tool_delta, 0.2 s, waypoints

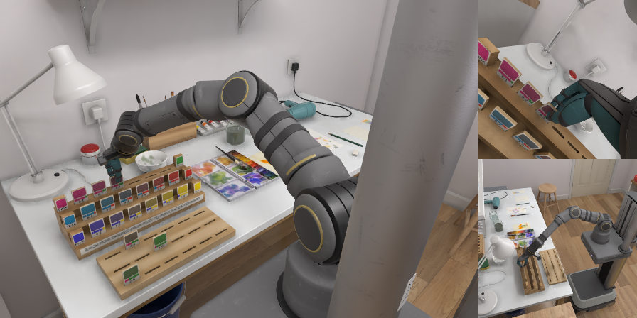R -325 516 801, -4 100 4, -68 -5 73, 6, tips 12 29 105, 18 48 105, 3 48 106. Base. Camera 634, 1 49 87, 100 -2 0

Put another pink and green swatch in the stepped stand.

R500501480500500500513t500494500i500507500m500508500 B500500500
